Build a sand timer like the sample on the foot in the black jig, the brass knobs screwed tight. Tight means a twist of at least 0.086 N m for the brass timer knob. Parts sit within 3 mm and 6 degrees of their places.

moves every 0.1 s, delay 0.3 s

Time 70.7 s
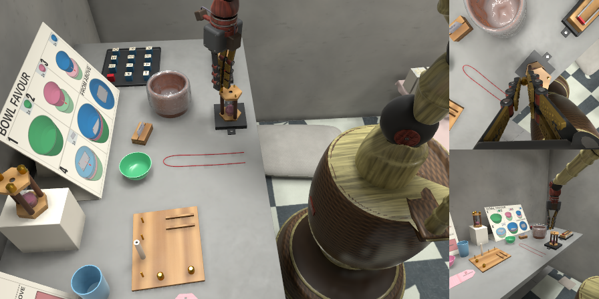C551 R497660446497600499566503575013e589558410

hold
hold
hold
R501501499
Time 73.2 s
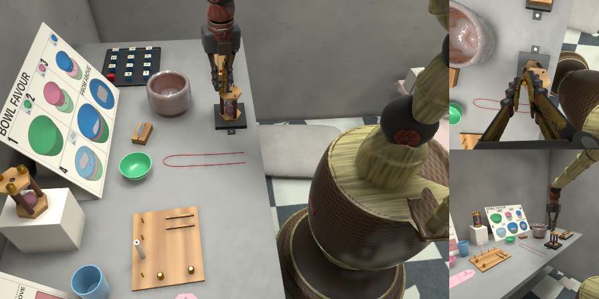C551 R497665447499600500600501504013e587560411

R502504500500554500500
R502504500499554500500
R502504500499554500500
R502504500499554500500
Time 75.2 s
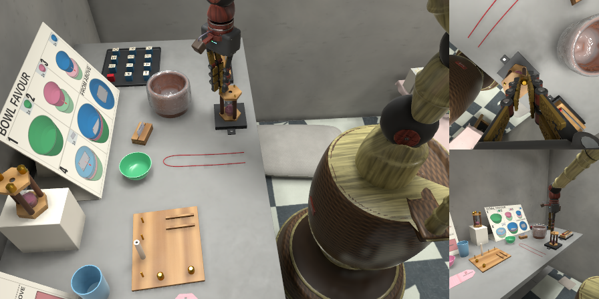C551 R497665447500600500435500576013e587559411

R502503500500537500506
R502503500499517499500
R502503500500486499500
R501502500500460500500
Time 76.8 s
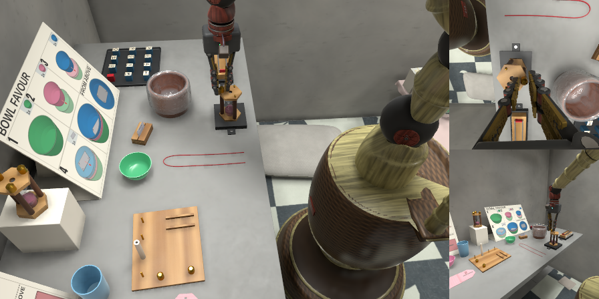C551 R497666447500600500405499468019e586558411

R501500500500446500500
R501501500500446501500
R501501500500446501500
R501501500501446500500
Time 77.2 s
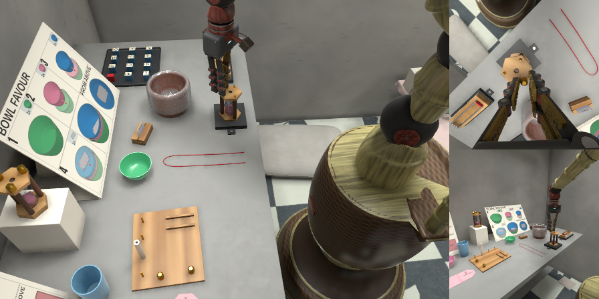C551 R497666447500600500459500409019e586558411

R500501500501446500500
R500501499500446500500
R501500499500446500500
R501500500500446501500
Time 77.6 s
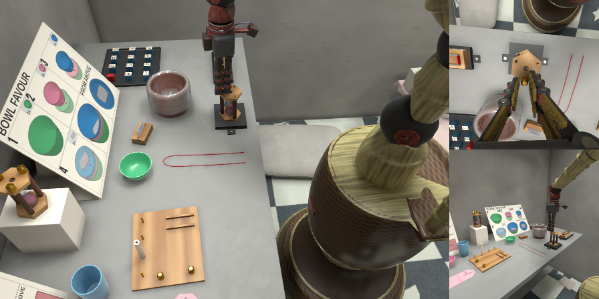C551 R497666447500600500539500408019e586558411

R501501500500446501500
R501501499500446500500
R501501499500446500500
R501501499500446500500
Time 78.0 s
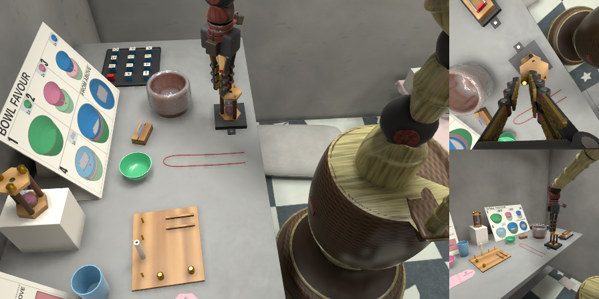C551 R497666447500600500590500457019e586558411

R502501500500446501500
R501500500500449501490
R501500500500463500500
R501501499500479500500
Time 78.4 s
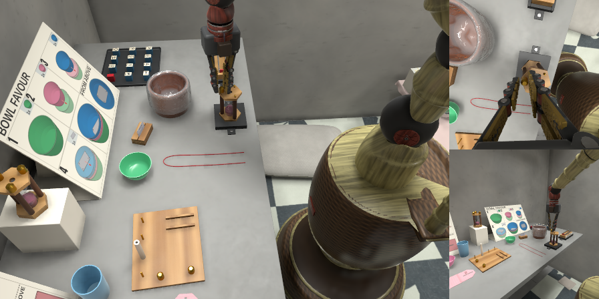C551 R497666447500600500589500546019e586558411

R501501499500491500500
hold
hold
hold
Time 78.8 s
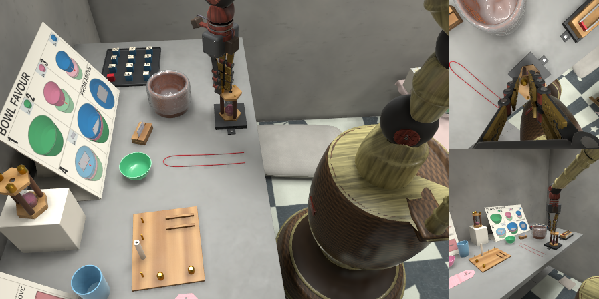C551 R497666447500600500559500581019e585558411

hold
R501501500500500500496
R501501500500500500504e505509497
Re505509497
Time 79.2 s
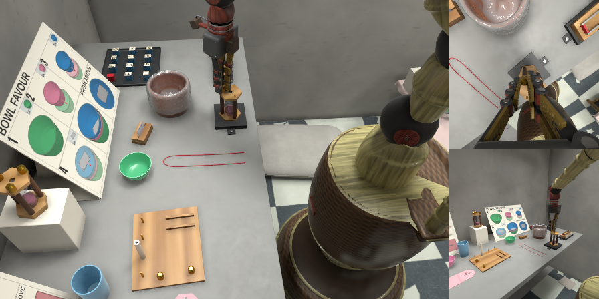C551 R497666447500600500557500582013e585558411

Re505508498
Re505507498
Re505507498
R501501500500504500500
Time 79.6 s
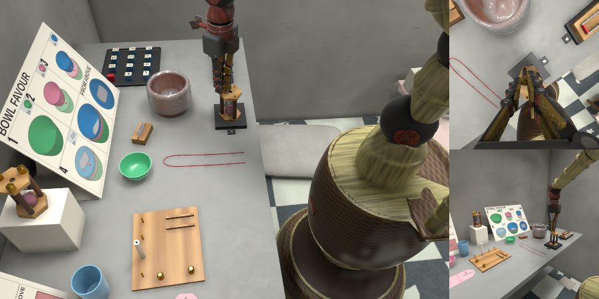C551 R497666447500600499557500582013e586558411

R501501500500523500500
R501501500500543500500
R501501500500552500500
R501501500500554500500
R501501500500554500500
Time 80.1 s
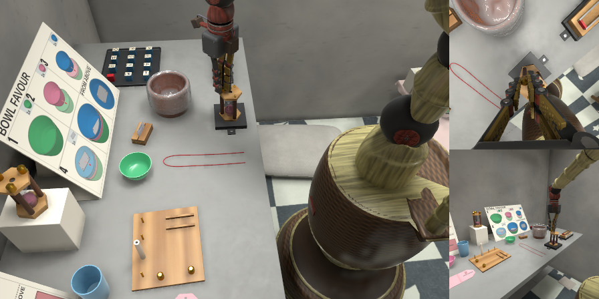C551 R497666447500600499568500573013e586558411

R501501500500554500500
R501501500500554499500
R501501500500554499500
R501501500500554500500
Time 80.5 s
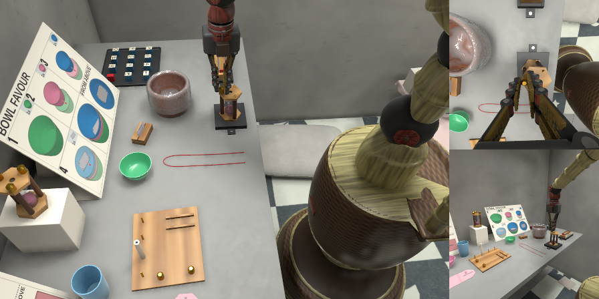C551 R497666447499600500600501491013e586558411

R501501500500555500500
R501501500500555500500
R501501500500554500500
R501501500500554500500
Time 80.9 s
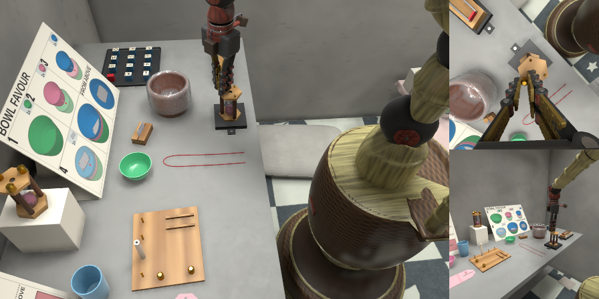C551 R497666447500600500561500421013e586558411

R501501500500554500500
R501501500500554500500
R501501500500554500500
R501501499500554500500
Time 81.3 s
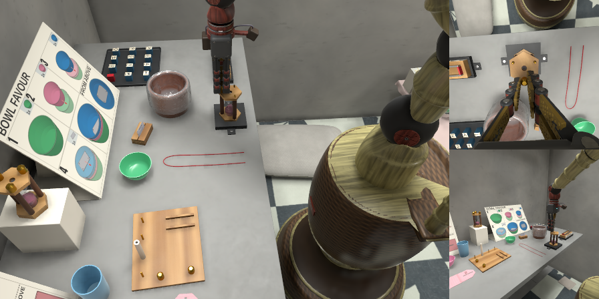C551 R497666447500600500483500401013e585558411

R502501499500554501500
R502501500500554501500
R501501500500554500500
R500501500500554500500
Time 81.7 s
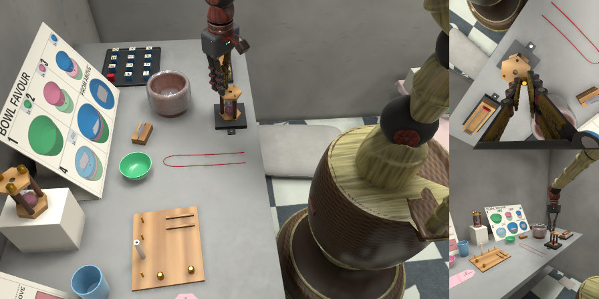C551 R497666447500600500416500445013e586558411

R501501500500554500500
R501501500500554500500
R501501500500554500500
R501501499500554500500
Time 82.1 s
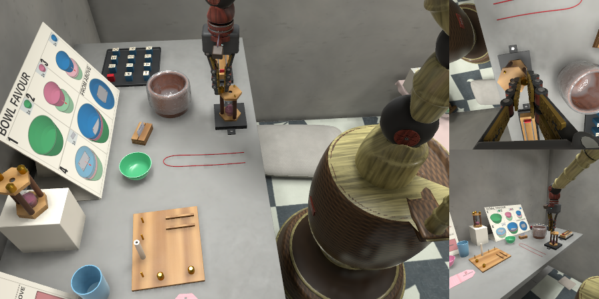C551 R497666447500600500403500524013e585558411

R501501499500554500500
R501501500500554500500
R501501500500552500510
R501501500500537500506
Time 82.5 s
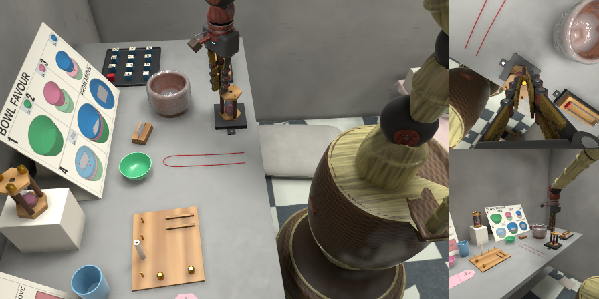C551 R497666447500600500443500582013e585558411

R501501500500517500500
R501501500500486500500
R501501500500459500500
R501501500500448500500
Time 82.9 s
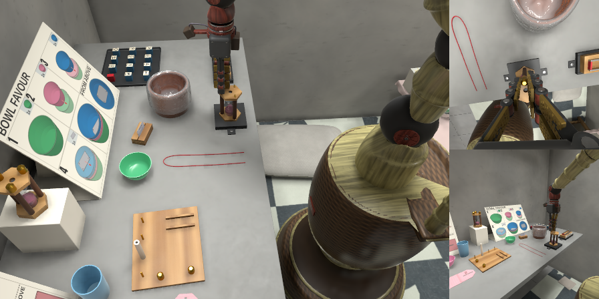C551 R497666447500600500511500599013e586558411

R501501500500446501500
R501501500500445501500
R501500500501446500500
R501500500501446500500
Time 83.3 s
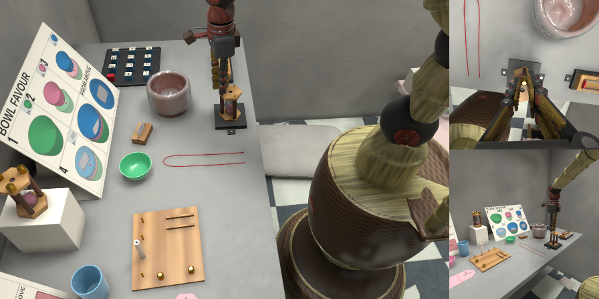C551 R497666447500600499456501590016e585558411

R501500500500446500500
R501501500500446500500
R501501500500446500500
R501501500500446500500
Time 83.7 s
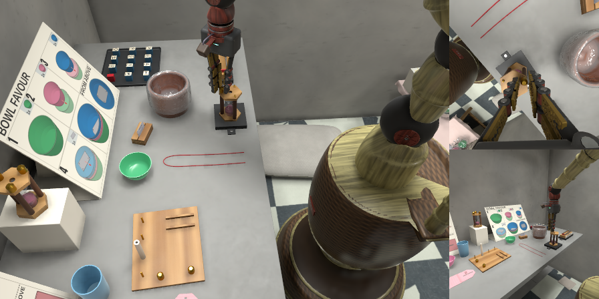C551 R497666447500600500404500528019e585557411

R501500500500446500500
R501500499500446500500
R501501499500446500500
R501501500500446500500
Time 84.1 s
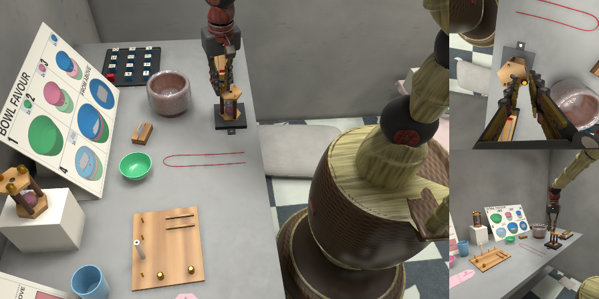C551 R497666447500600500409500458019e585557411

R501501500500446500500
R501501500500446500500
R501501500500446500500
R501500500500446500500
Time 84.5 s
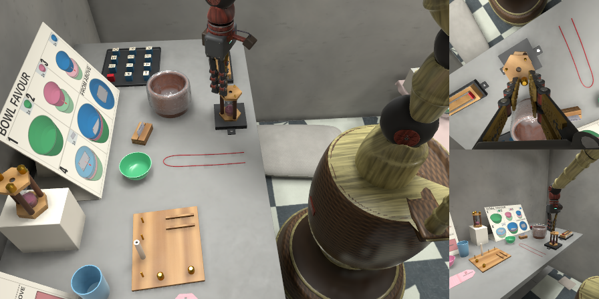C551 R497666447500600500469500405019e585557411

R501500499500446500500
R500501499500446501500
R500501499500446501500
R501501500500446500500
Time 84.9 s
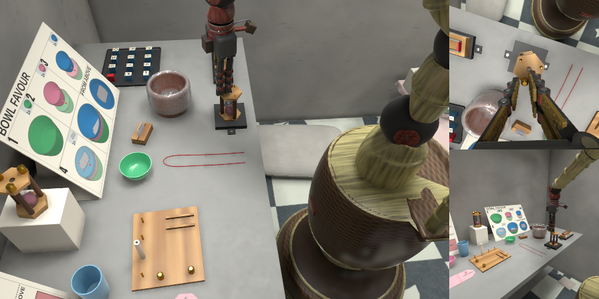C551 R497666448500600500557500418019e585557411

R501500500500446500500
R501500500500446500500
R501500499500446500500
R501501499500446501500
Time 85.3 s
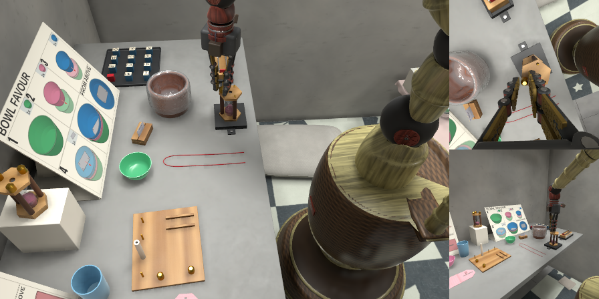C551 R497666447500600500597500476019e585557411

R501501499500449501490
R502500500500463500500
R501500500500479500500
R501501500500491500500
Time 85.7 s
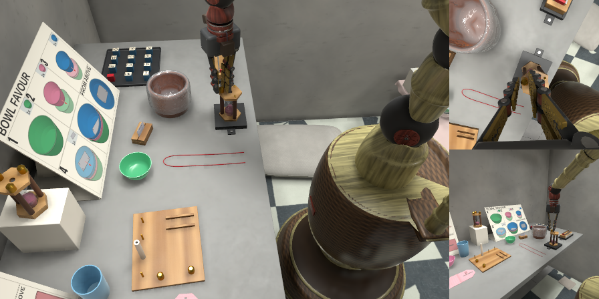C551 R497666447500600500578500563019e585557411

Re504505498
hold
hold
hold
